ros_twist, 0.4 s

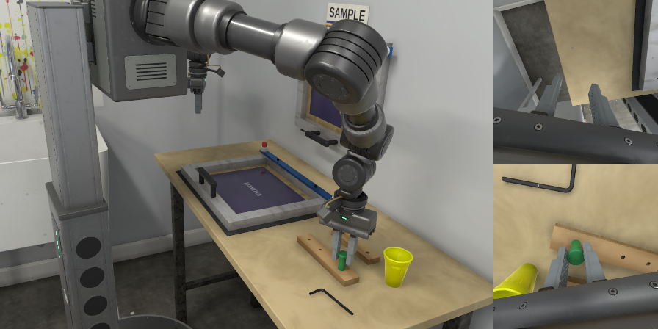R 345 -524 48, 0 0 -100, -41 91 0, 22. L 400 340 170, 0 0 -100, -50 -87 0, 40. Base. Camera -285 -1127 602, 49 79 -37, 86 -51 3

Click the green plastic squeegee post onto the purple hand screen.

right_twist: {linear: {x: 0.001, y: 0.000, z: 0.021}, angular: {x: 0.00, y: 0.00, z: 0.00}}
right_gripper: {position: 0.000}
left_twist: {linear: {x: 0.000, y: 0.000, z: 0.000}, angular: {x: 0.00, y: 0.00, z: 0.00}}
left_gripper: {position: 0.040}
cmd_vel: {linear: {x: 0.000, y: 0.000}, angular: {z: 0.000}}
